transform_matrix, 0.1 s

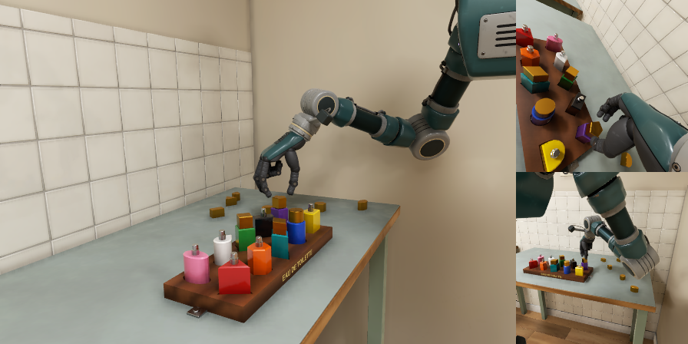R 467 -19 111, -1 -1 -100, 80 60 -2, 37, tips 15 21 124, 23 73 125, 6 73 125, -10 39 64, -22 40 58. Base. Camera 84 750 316, 49 -85 -18, -87 -49 -3
matrix: -0.604 0.797 -0.014 0.467 0.797 0.604 -0.010 -0.019 0.000 -0.017 -1.000 0.111; gripper: 0.037; thumb: 0.015 0.021 0.124; index: 0.023 0.073 0.125; middle: 0.006 0.073 0.125; ring: -0.010 0.039 0.064; little: -0.022 0.040 0.058
base: 0.000 0.000 0.000

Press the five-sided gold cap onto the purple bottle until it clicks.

matrix: -0.604 0.797 -0.010 0.473 0.797 0.604 -0.011 -0.015 -0.003 -0.015 -1.000 0.111; middle: 0.006 0.072 0.125; ring: -0.010 0.040 0.066; little: -0.022 0.040 0.059
